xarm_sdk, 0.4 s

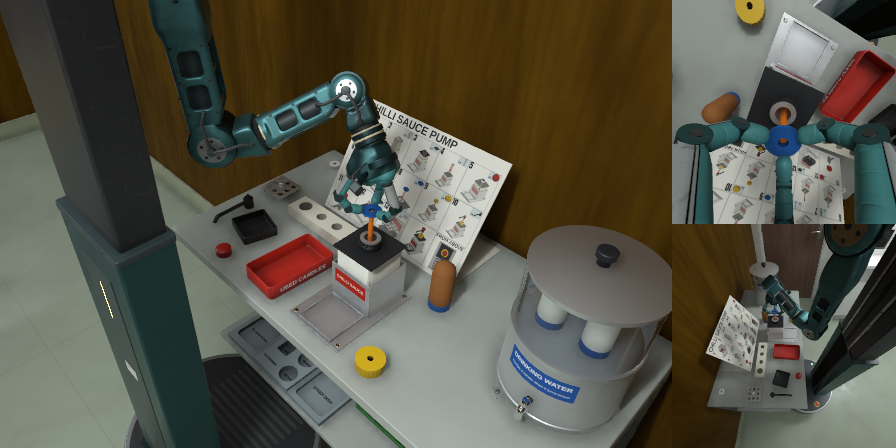R 283 -243 229, 3 1 -100, 10 100 2, 34, tips 0 -26 136, 21 12 136, -21 12 136. Base. Camera -382 -836 907, 54 56 -62, 72 -69 1
arm.set_servo_cartesian([282.9, -242.7, 228.6, 179.0, 1.7, 174.4])
arm.set_gripper_position(194)
arm.move_thumb(0.0, -26.3, 136.0)
arm.move_index(21.5, 12.4, 136.4)
arm.move_middle(-21.0, 12.1, 136.5)
base.move(0.0, 0.0, 0.0)

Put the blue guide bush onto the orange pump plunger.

arm.set_servo_cartesian([282.4, -243.0, 206.9, 179.0, 1.7, 174.4])
arm.set_gripper_position(109)
arm.move_thumb(0.0, -23.5, 134.8)
arm.move_index(18.5, 8.4, 134.4)
arm.move_middle(-18.0, 10.2, 135.0)
